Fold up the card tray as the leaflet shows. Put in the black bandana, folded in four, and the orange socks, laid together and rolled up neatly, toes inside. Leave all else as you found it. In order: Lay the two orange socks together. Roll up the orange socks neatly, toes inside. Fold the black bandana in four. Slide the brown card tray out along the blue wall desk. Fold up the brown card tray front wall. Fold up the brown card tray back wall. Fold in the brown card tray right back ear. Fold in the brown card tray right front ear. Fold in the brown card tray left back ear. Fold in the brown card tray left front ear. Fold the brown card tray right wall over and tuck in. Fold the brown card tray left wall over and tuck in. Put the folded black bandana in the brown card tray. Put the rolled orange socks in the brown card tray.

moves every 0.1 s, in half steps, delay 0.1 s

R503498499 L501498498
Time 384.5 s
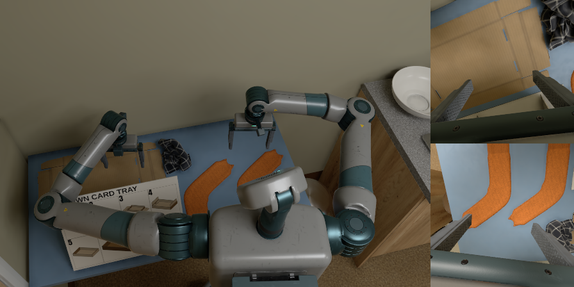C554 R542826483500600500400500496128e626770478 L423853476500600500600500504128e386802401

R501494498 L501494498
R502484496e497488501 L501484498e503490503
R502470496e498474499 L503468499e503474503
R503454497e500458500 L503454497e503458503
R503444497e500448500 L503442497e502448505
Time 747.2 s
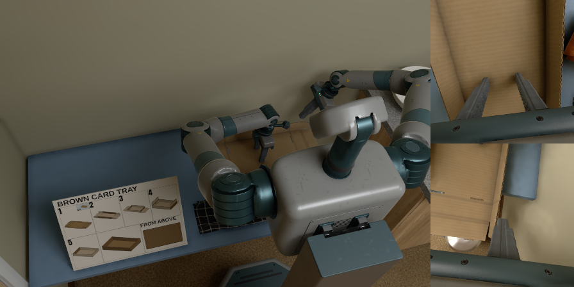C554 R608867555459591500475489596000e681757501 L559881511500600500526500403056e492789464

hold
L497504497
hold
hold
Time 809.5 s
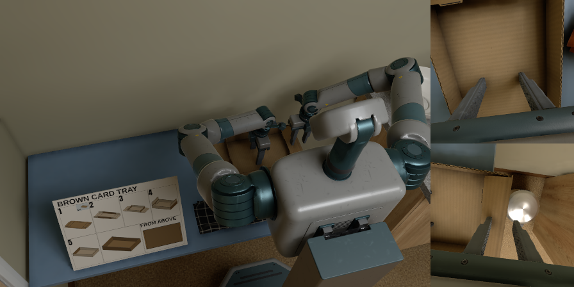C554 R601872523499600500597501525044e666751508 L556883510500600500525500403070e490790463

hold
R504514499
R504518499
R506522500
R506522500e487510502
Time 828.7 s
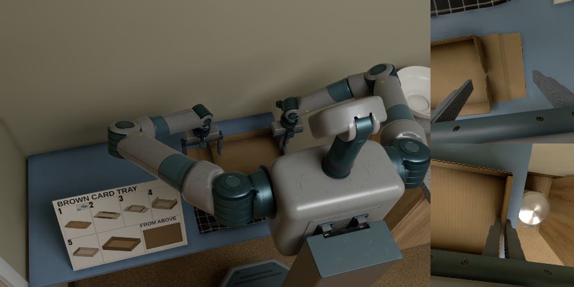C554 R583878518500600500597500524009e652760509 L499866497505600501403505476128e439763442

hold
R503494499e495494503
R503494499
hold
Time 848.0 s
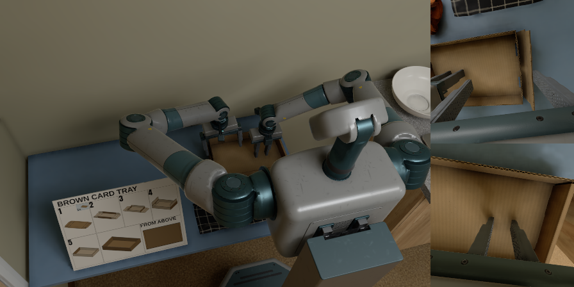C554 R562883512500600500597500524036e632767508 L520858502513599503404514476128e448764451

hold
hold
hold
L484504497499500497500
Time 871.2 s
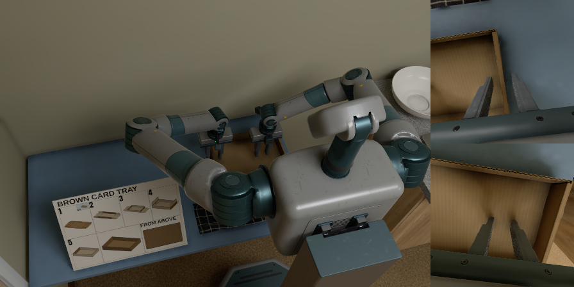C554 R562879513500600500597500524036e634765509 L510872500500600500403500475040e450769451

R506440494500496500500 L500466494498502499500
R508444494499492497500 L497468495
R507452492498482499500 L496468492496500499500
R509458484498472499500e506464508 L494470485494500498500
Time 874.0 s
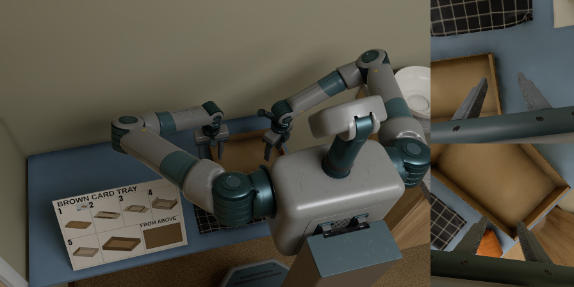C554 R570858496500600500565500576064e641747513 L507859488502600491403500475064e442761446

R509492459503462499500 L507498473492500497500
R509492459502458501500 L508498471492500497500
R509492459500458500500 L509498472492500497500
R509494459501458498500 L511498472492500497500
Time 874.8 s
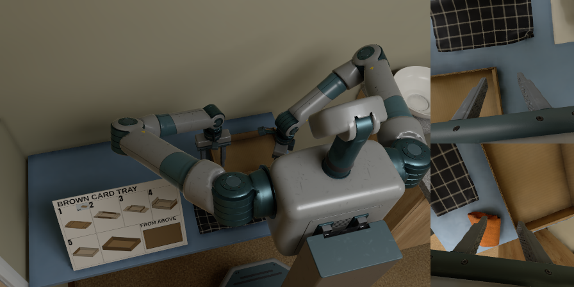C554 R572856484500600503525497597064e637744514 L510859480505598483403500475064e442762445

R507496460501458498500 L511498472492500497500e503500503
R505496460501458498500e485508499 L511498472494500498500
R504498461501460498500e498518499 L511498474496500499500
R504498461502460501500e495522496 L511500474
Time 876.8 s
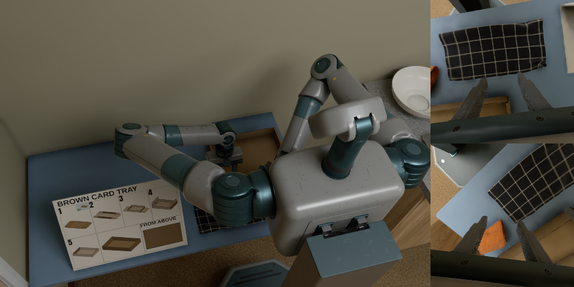C554 R565857449499599513414492550064e598751506 L521863460506597478403500476064e444769445

R464508463506458496500e452530474 L519508481
R463508467506458496500e468540477 L519510481
R461510470506458496500e473542479 L516512482500502500500
R460510474505460497500e478542478 L516514484
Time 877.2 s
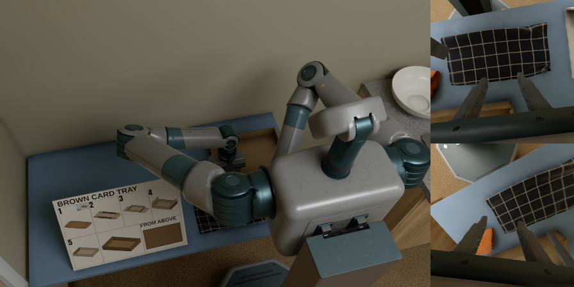C554 R559859444498599516405493530064e592755502 L524864458506597478403500476064e445770445

R455512477505462497500e480540479 L516514484
R448512479503466497500e482542477 L513516485
R444514479503472497500e485546476 L510520489
R440516478501476496500e484550472 L506522494
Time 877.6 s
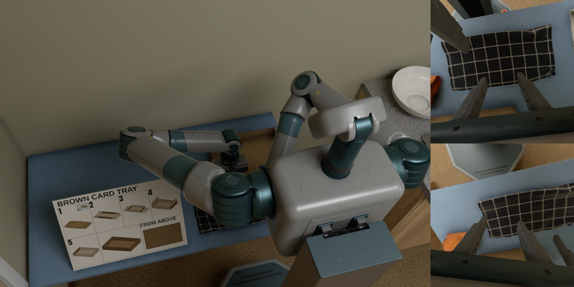C554 R551861440496598518400495507064e587763498 L526867455505597478403500476064e447773445

R439518480501478496500e484548472 L505524497
R439522480501478496500e485550470 L503524499
R441524481501476498500e488554467 L503524499
R449534483501474498500e494556466 L503524499
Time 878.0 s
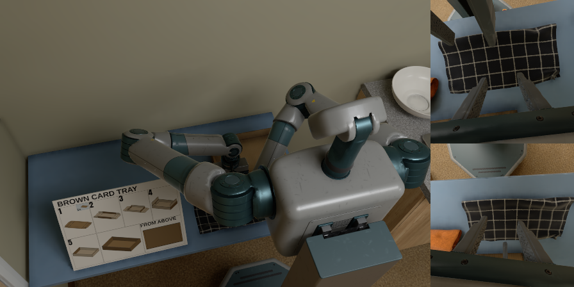C554 R540864436496598518400498492064e584771493 L527871455506597478403500476064e448776445

R458542486503474497500e500558468 L503524499
R475550492503480499500e514564471 L503522499500500500500
R489552494e527568475 L503520499
R501546498e529554482 L503516499
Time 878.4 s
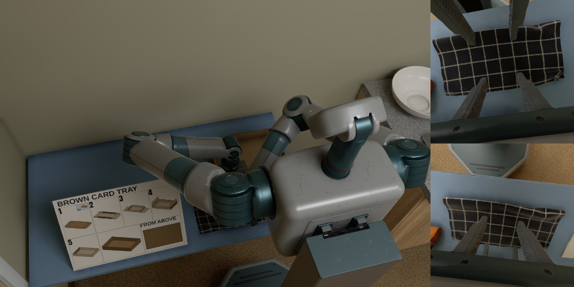C554 R532872434496598519403500477064e585785486 L527876455506597478403500477064e449778444

R503536499e519534487 L503512499
R502522501e508514494
R503510499500500500500e505506497
hold
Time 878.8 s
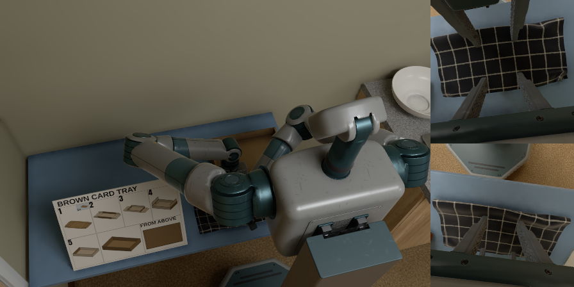C554 R532878434495598519403500476064e587789484 L527878455506597478403500476064e449779444

hold
hold
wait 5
R503500499 L503500499
R503502499 L503504499
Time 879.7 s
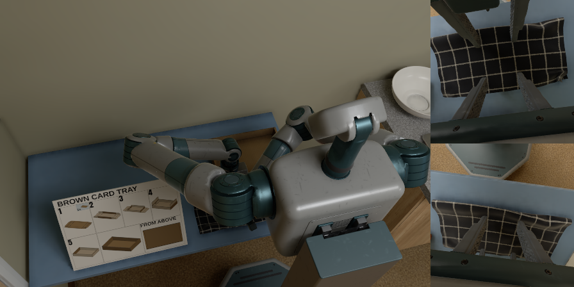C554 R532879434495598518403500476064e587789484 L527878455506597478403500477064e450779444

R503506499 L503508499
R501510498 L504510499
R501512498 L504512499
R501512498 L504512499
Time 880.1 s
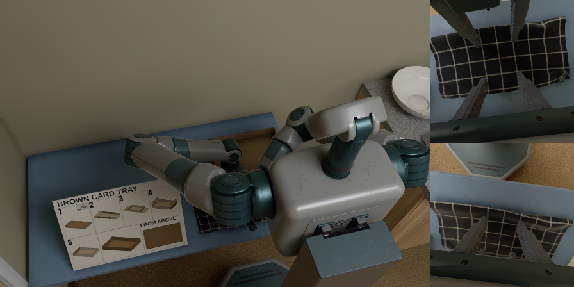C554 R532880434495598518403500476064e587790483 L527880455506597478403500477064e450780444

R501508498 L503510499
R501506498 L503506499
hold
L503500499
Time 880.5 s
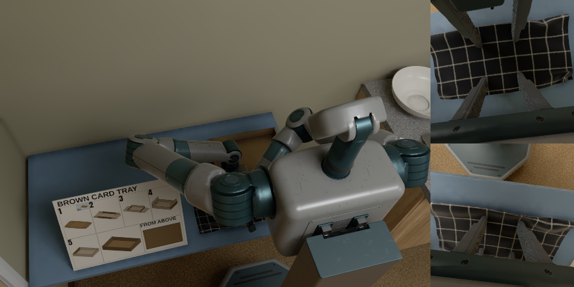C554 R532882434495598519403500476064e587791483 L527882455506597478403500477064e451781444

hold
hold
R503500499 L503500499
hold
R503502499 L503502499
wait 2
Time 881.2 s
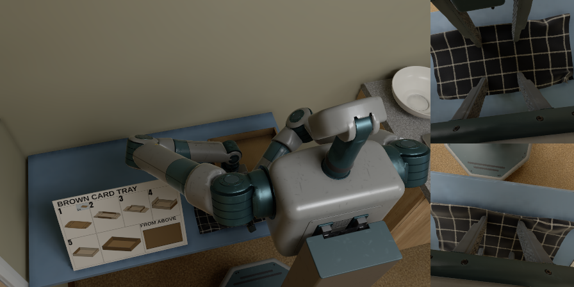C554 R532882434495598518403500476064e587791483 L527882455506597478403500477064e451781444

R502500501 L501500498
R502502501
L501502496
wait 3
R502502501499500502494 L503502499500500500494
hold
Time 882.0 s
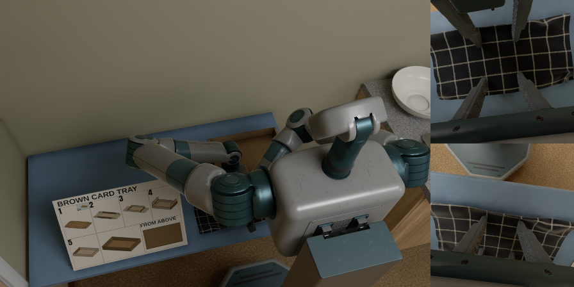C554 R532882434495598518403500476064e587791483 L527882455506597478403500477064e451781444

hold
hold
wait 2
R503502499502500501494 L503502499501500498494
hold
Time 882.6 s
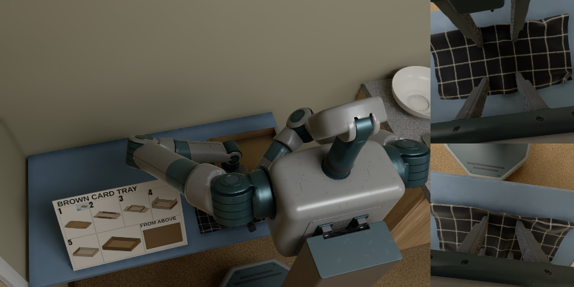C554 R532882434495598518403499476058e588791483 L527882455505597478403500477058e451781444

hold
L501502496500500500500
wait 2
R501502498500500500494 L503502499500500500494
hold
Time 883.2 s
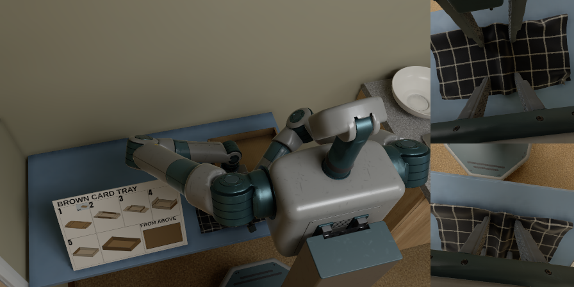C554 R532882434495598519403500476052e587791483 L527882455506597478403500477052e451781444

hold
hold
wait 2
R503502499499500502494 L501502496500500500494
hold
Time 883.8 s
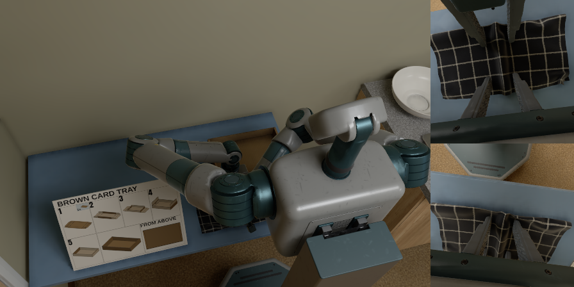C554 R532882434495598519403500476046e587791483 L527882455506597478403500476046e451781444

hold
hold
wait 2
R502502501500500500493 L503502499500500500493
hold
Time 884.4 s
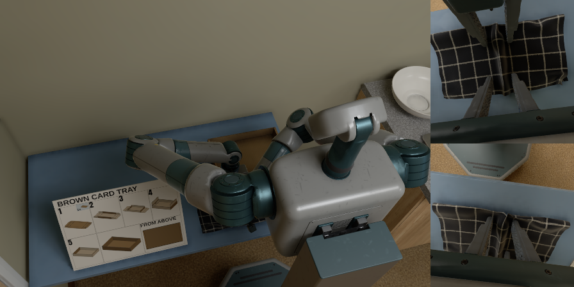C554 R532882434495598518403499476040e588791483 L527882455506597478403500476040e451782444

hold
hold
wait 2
R503502499500500500493 L503502497500500500493
hold
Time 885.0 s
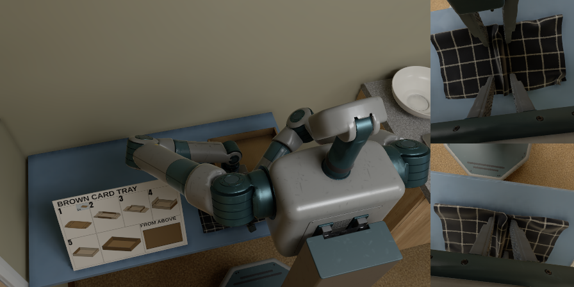C554 R532882434495598518403499476033e588791483 L527882455505597478403500476033e451782444

hold
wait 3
R503502499500500500493 L501502498500500500493
hold
hold
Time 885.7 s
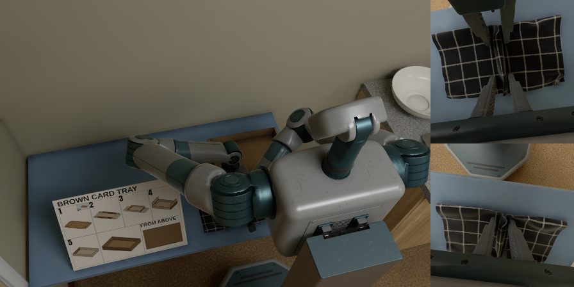C554 R532882434495598518403500476019e588791483 L527882455505598478403500476019e451782444

hold
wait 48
R503502499502500501493 L501502496500500500493
hold
hold
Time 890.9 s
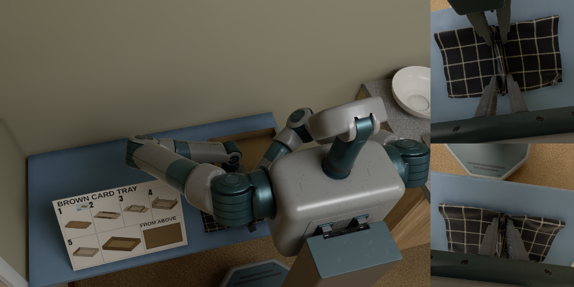C554 R532882434495598518403500476013e587791483 L527882455506598479403500476013e451782444

hold
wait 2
R501502498500500500494 L503502499500500500494
R501502498500500500494 L503502499500500500494
R503502499500500500495
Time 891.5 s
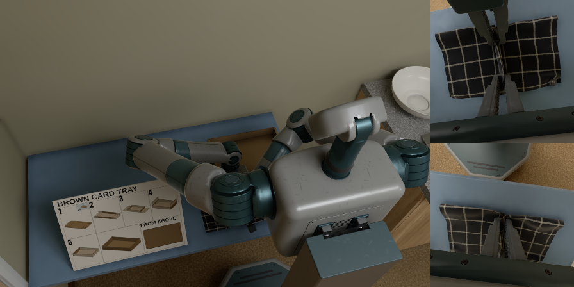C554 R532882434495598519403500476004e587791483 L527882455506598479403500476008e451782444

hold
hold
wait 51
R503494499 L501494498
R503486499 L501486498
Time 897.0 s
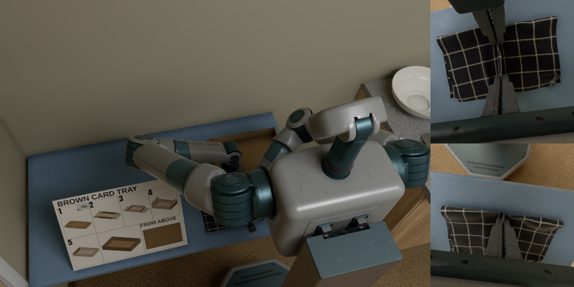C554 R532882434495598519403500476003e587791483 L527882455506598479403500476004e451782444

R501474498 L501474498
R501464498 L503464499
R503458499 L503456499
R503454499 L503452499498500499500
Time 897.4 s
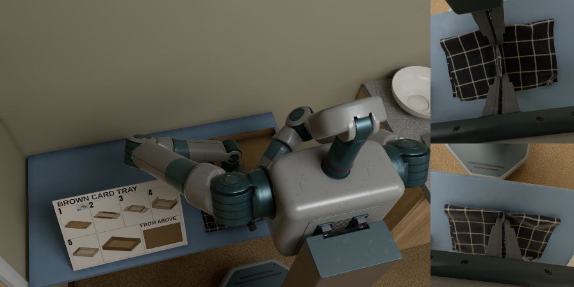C554 R532879434495598519403500476003e587789484 L527879455506598479403501476004e450780444

R503450499 L503450499
R503450499 L503450499
R503450499 L502450501
R503450499 L500450500
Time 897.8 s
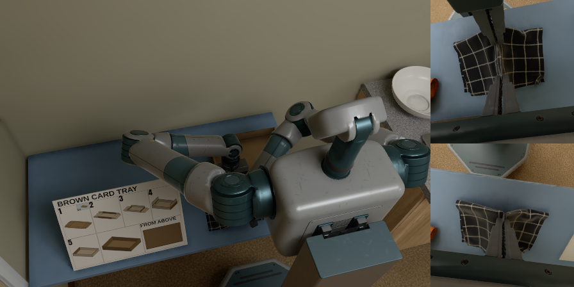C554 R532870434495598519403499476003e585784486 L527870455506597478403501476004e447775445

R502450501 L502450501
R502450501 L502448501
R504450501 L503450503
R503450503 L503450503
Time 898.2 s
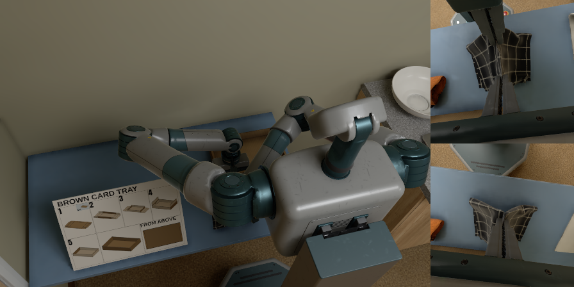C554 R532862434495598519403500476003e585781488 L527862455506597478403501476004e446771445

R503450505502500501500 L503450505
R503450505 L503450503
R503454503 L503452505
R503458503 L503458503
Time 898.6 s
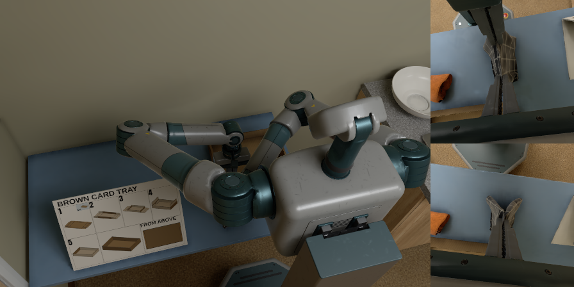C554 R532854435495598519403499476003e584776490 L527854456506597478403501476004e445766447

R503466503 L503464505
R503472503 L503472503
R504482501
hold
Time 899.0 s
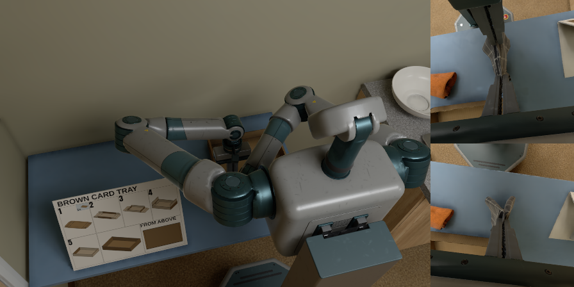C554 R532847436495598519403499476003e583772492 L527847457506597478403501476004e444763448

L503496499
hold
hold
hold
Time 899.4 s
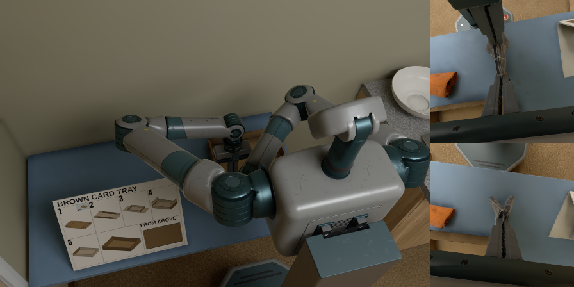C554 R532846436495598519403500476003e583771492 L527846457506597478403501476004e444762448

hold
hold
hold
hold
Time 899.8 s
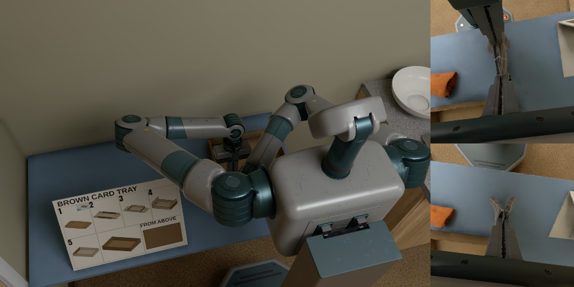C554 R532846436495598520403500476003e583771492 L527846457506597478403501476004e444762448

hold
hold
hold
hold
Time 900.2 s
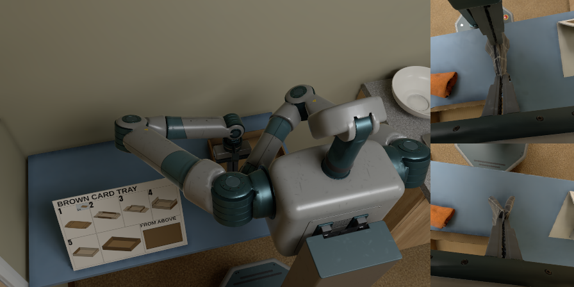C554 R532846436495598520403500476003e583771492 L527846457506597478403501476004e444762448

hold
hold
hold
hold
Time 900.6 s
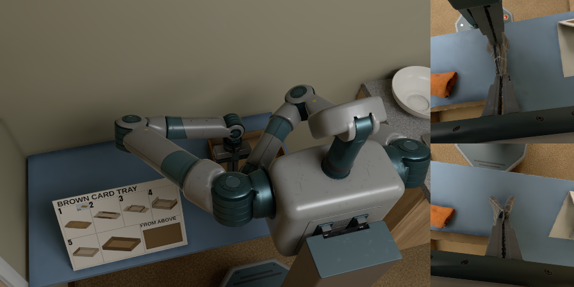C554 R532846436495598520403500476003e583772492 L527846457506597478403501476004e444762448

hold
hold
hold
hold
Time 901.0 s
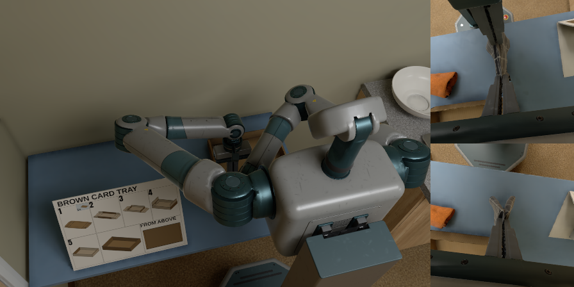C554 R532846436495598519403500476003e583772492 L527846457506597478403501476004e444762448

hold
hold
hold
R506490506e509500505 L506490506
R512482515502502501500 L512480515
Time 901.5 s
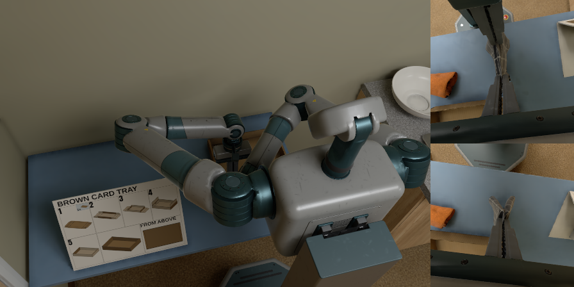C554 R532846436495598520403500476003e583772492 L527846457506597478403501476004e444762448

R519470525503502499500 L519470525503500499500
R525462533 L525462533
R530456542505500497500 L530456542503500499500
R535456547505500497500 L535456547503500499500
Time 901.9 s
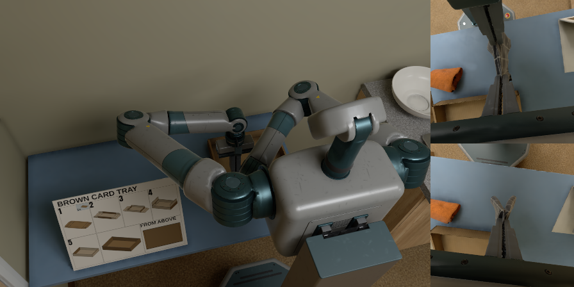C554 R535841441495598521403500477003e586769495 L530841462507597479403502476004e446760451

R541462554506500496500 L539462553503500497500e530474535
R547472556506502496500 L544472557504500495500
R550482559506502496500 L548482558504498495500
R553490557504502495500 L552490559504498495500
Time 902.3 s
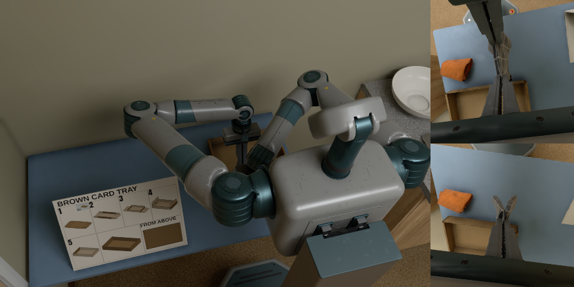C554 R542836450497597524403503477003e592762501 L536835471509598480403504476004e451756457

R555494558504502495500 L554494560506498496500
R555496558504502495500 L556496559506498496500
R557496557504502495500 L557496557506498494500
R557496557504502495500 L557496557
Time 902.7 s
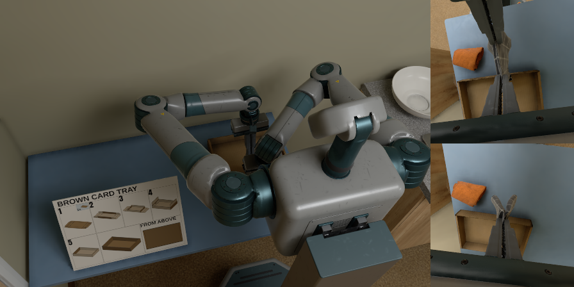C554 R552835462501596526403507479003e606757507 L547835483512598483403508475004e461756464

R558496555504502495500 L557496557506500494500
R558496555504502495500 L557496557
R558498555504502495500 L558496555506498496500
R558498555504502495500 L558496555506498496500
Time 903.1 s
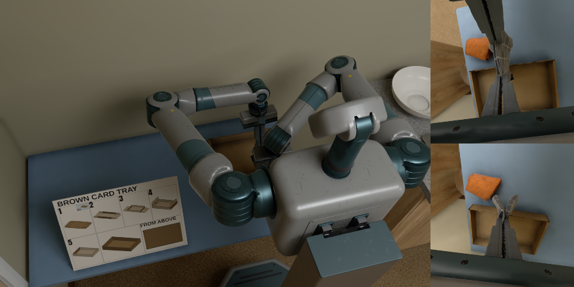C554 R560834471503596528403509480003e615754510 L555834492515598485404511475004e467757468

R557498557504502495500 L555498556506498494500
R555496556504502495500 L555498556e553500524
R553498555504502495500 L553498555504498495500e555498524
R553498555504502493500 L555498556504498495500
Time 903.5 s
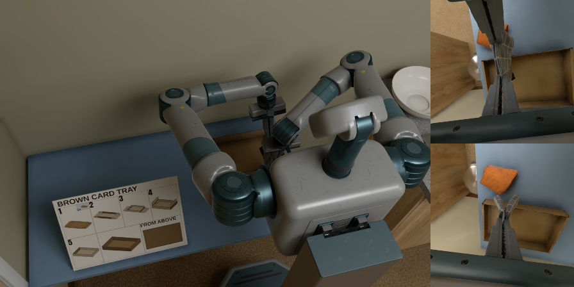C554 R571834483507595530403513481003e630749513 L566834503518598487404514475004e479757474

R555498558504502493500 L553498557504498493500
R552498559504502493500 L552498559506498494500
R550500559503502492500 L550500561506498494500
R550502559503502492500 L550502561507498492500
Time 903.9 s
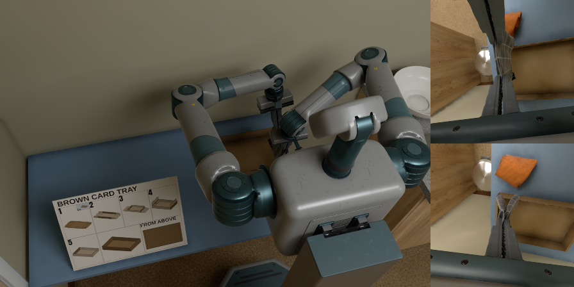C554 R579834492510594532403516482003e639746513 L574834513521597489405518474004e486758476

R550504559503502492500 L550504561505498491500
R550508559503502492500 L548508560505498491500
R546512557503502491500 L546514557505498491500
R543520554504504489500 L541522554508498490500
